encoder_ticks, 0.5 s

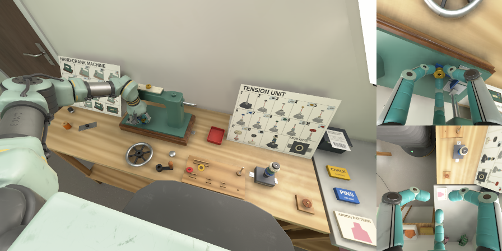R joints 147 74 -122 132 -105 120 -135, 304 -348 397, 0 0 -100, 86 -51 0, 40, tips 0 -28 133, 24 14 133, -24 14 133. L joints 80 54 -106 81 -116 69 154, 545 401 85, 13 1 -99, -78 62 -10, 20, tips 0 17 147, 15 -9 147, -17 -10 147. Torso joints 462. Base. Head 16 51. Camera 99 21 692, 61 17 -77, 27 -96 0
3717,2885,661,3552,850,3419,517,40,0,-28,133,24,14,133,-24,14,133,2963,2658,837,2968,732,2834,3797,20,0,17,147,15,-9,147,-17,-10,147,462,0,0,2048,2228,2623

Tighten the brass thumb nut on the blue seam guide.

3718,2885,661,3552,850,3419,517,40,0,-28,133,24,14,133,-25,14,132,2978,2650,814,2960,753,2830,3567,5,0,9,143,3,-2,140,-5,-3,141,462,0,0,2048,2228,2623
